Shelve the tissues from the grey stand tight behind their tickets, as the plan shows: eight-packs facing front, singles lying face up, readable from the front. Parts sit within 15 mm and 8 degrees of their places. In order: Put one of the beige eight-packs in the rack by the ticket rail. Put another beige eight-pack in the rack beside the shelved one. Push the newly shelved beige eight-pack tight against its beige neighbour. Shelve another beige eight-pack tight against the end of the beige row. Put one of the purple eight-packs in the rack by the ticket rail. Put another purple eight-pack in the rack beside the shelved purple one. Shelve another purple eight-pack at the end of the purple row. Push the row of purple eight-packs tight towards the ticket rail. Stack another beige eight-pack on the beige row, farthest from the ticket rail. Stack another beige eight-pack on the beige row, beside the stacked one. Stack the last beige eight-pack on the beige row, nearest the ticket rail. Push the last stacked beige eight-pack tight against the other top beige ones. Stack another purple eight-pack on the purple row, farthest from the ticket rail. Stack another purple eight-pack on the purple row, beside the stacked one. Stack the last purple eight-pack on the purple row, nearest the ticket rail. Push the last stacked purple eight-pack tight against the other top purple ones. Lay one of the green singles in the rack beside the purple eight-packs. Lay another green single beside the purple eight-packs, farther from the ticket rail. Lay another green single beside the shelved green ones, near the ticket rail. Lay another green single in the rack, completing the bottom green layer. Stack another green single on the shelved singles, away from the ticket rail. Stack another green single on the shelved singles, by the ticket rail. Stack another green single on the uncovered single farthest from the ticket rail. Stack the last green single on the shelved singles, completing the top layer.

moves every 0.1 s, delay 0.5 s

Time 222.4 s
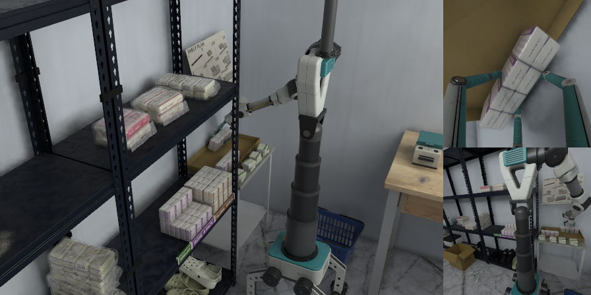C529 R495846906455586523423450540065t500458700i531520700m469520700e600742849

R501499499
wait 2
R501486499
R501473499e514491513
R500459499
R501452498
R501454498
R500459498
R500472498
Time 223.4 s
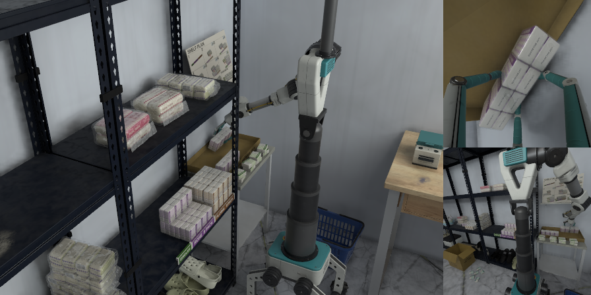C529 R495845906455587523423450540065t500457700i532519700m469519700e600742849

hold
R500492499
hold
hold
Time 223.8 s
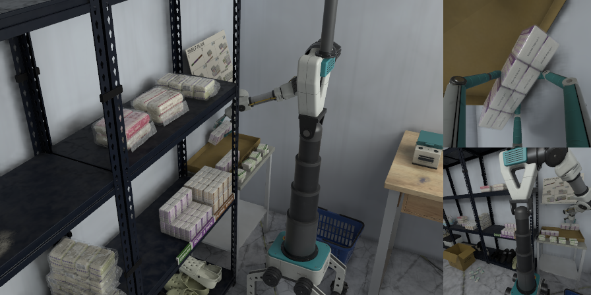C529 R495835906455586523423450540065t500456700i531519700m469519700e607739854

hold
hold
hold
hold
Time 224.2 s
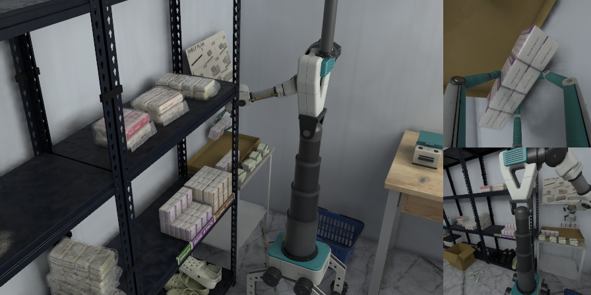C529 R495827906455586523423450540065t500456700i531519699m469519700e609737856

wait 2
R515497491499500499500
R532497482499500497500
R551497473498500495500
R564497466497500493500
R571497462496500491500e558483512
R573497460496500490500e556478513
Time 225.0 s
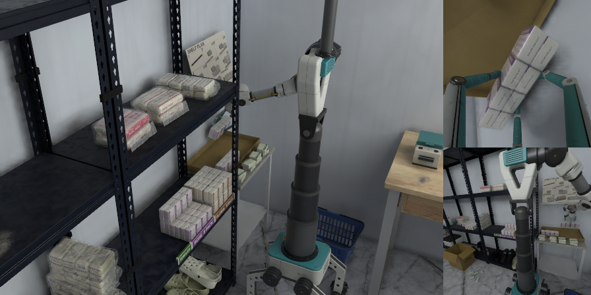C529 R495826906455586523423450540065t500456700i531519699m469519700e609737857

R574497460495500489500
R574498459495501489500
R575498459495501489500
R575498459495501489500
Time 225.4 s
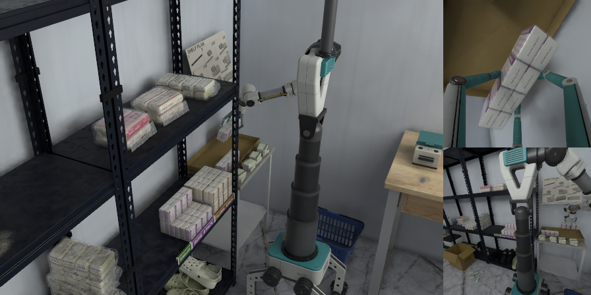C529 R510826898460589521421455541065t500456700i531519699m469519700e622736858

R575497460495500489500
R574497459495500490500
R574498459496500492500
R573498457497500494500
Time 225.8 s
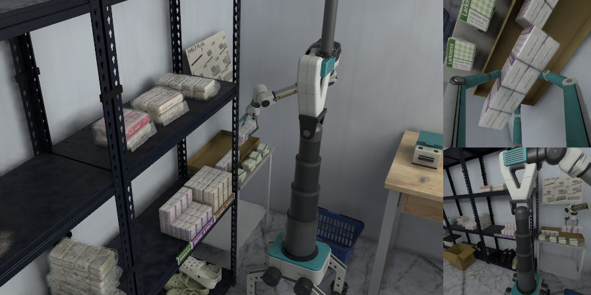C529 R531826887469593518417464543065t500456700i531519699m469519700e640729861

R567498450
R556498442
R536498433e519493493
R517498426e512517484
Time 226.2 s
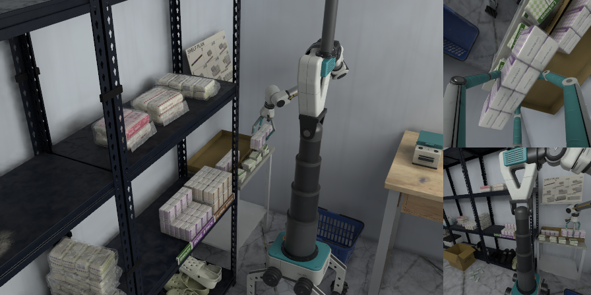C529 R558826873480597513414477545065t500456700i531519699m469519700e654719864

R495498423e504542474
R479499421500501500500e495559465
R467499422
R463498424
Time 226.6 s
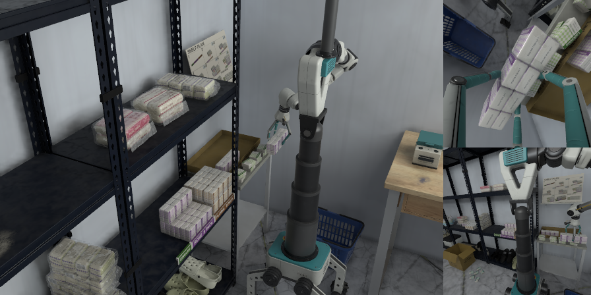C529 R578826858484598511413481546065t500456700i531519699m469519700e665707864

R466498433
R472498446
R482498465
hold
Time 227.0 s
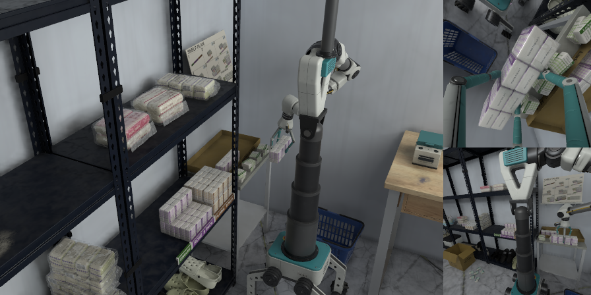C529 R577826834484598511413481546065t500456700i531519699m469519700e667718857

hold
R499499497499500500500
hold
R500499499
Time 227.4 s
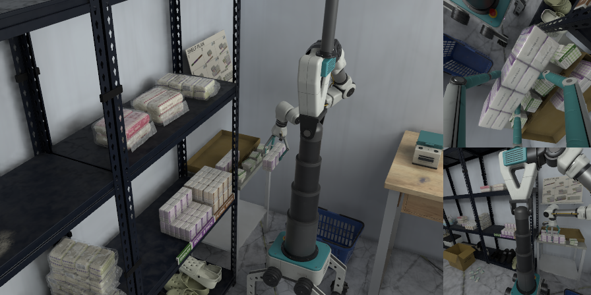C529 R567826814484598511414481547065t500456700i531519699m469519700e660738843

hold
hold
hold
R500499499
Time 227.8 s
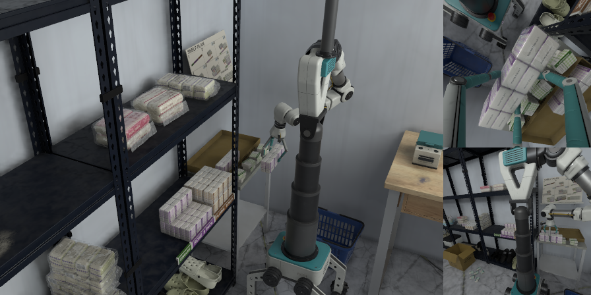C529 R565826812484598511414481547065t500456700i531519699m469519700e658742840

R500500499
hold
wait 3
B500505500
B500514500
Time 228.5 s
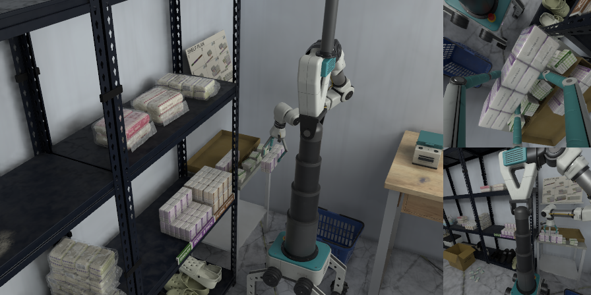C529 R565826812484598510414481547065t500456700i531519699m469519700e658741841

B500525500
B501535500
B501545500
B501553500
B501559500
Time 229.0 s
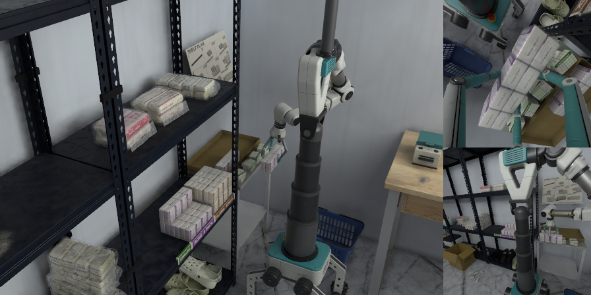C529 R565826811484598510414481547065t500456700i531519699m469519700e658741840

B501563500
B501566500
B501568500
B501569500
